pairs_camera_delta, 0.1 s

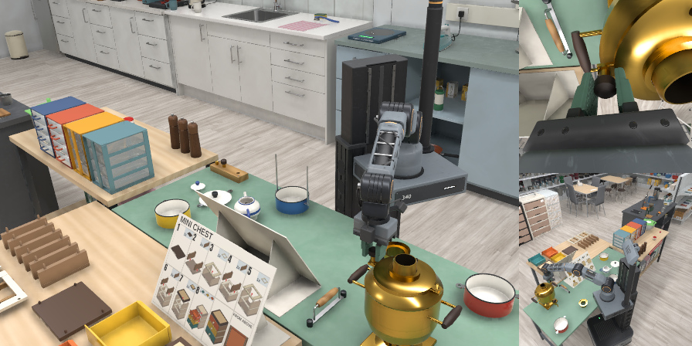R 295 203 1365, 6 89 46, 76 26 -60, 27. Base. Camera 1816, -6 -89 -45

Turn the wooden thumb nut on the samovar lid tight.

position x=+0 y=+0 z=+0 rotation rx=+1.4 ry=+22.3 rz=+11.3 grip=-8 | base forward=+0 left=+0 turn_left=+0.0
